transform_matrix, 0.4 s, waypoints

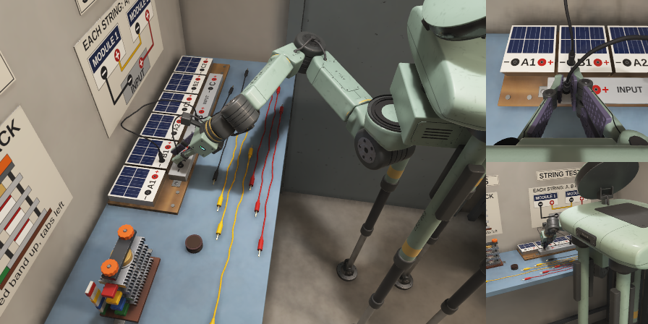R 760 29 75, 70 -4 -71, -5 -100 0, 11. Camera 499 699 806, 8 -67 -74, -99 -12 -1
matrix: 0.710 -0.054 0.702 0.760 -0.039 -0.999 -0.037 0.029 0.703 -0.001 -0.711 0.075; gripper: 0.011

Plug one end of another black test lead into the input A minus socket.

matrix: 0.718 -0.054 0.694 0.760 -0.040 -0.999 -0.037 0.028 0.695 -0.001 -0.719 0.059; gripper: 0.002
